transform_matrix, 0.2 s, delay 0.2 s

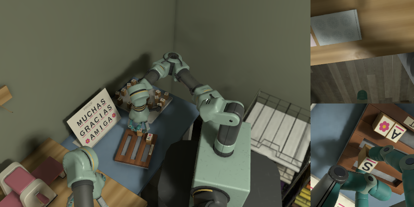R 385 -224 83, 1 0 -100, 2 100 0, 28, tips 0 27 106, 18 8 147, -17 9 147. L 411 226 248, 0 0 -100, 0 -100 0, 142, tips 0 82 147, 71 -41 147, -71 -41 147. Base. Camera 119 580 1161, 16 -66 -73, -97 -23 0
right matrix: -1.000 0.024 0.007 0.385 0.024 1.000 -0.002 -0.224 -0.007 -0.002 -1.000 0.083; gripper: 0.028; thumb: 0.000 0.027 0.106; index: 0.018 0.008 0.147; middle: -0.017 0.009 0.147
left matrix: 1.000 0.000 -0.001 0.411 0.000 -1.000 0.002 0.226 -0.001 -0.002 -1.000 0.248; gripper: 0.142; thumb: 0.000 0.082 0.147; index: 0.071 -0.041 0.147; middle: -0.071 -0.041 0.147
base: 0.000 0.000 0.000

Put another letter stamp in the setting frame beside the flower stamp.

right matrix: -1.000 0.025 0.009 0.385 0.025 1.000 -0.001 -0.226 -0.009 -0.001 -1.000 0.056; gripper: 0.014; thumb: 0.000 0.027 0.105; index: 0.008 0.007 0.143; middle: -0.007 0.008 0.143
left matrix: 1.000 0.000 0.000 0.412 0.000 -1.000 0.002 0.226 0.000 -0.002 -1.000 0.248
